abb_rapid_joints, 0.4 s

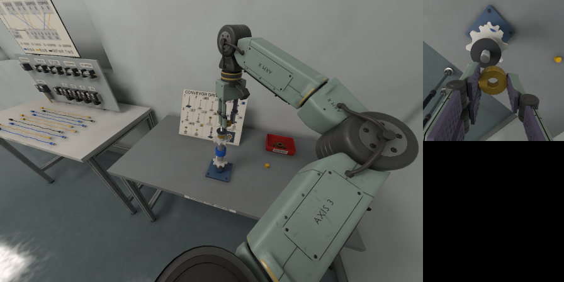R joints 63 113 -69 91 -65 109 -166, 693 -100 320, -1 0 -100, 38 -93 0, 30. Torso joints 605. Base. Camera 241 -6 604, 76 -6 -65, -7 -100 0
MoveAbsJ [62.7,113.3,-69.4,90.8,-65.0,108.9,-165.5], vmax, fine, tool0;
g_MoveTo 30.0;
Set_torso [605.3];
Set_base [0.0,0.0,0.0];

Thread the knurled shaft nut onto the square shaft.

MoveAbsJ [59.7,113.3,-70.7,89.5,-65.8,108.0,-164.3], vmax, fine, tool0;
g_MoveTo 20.2;
Set_base [0.1,-0.1,0.0];
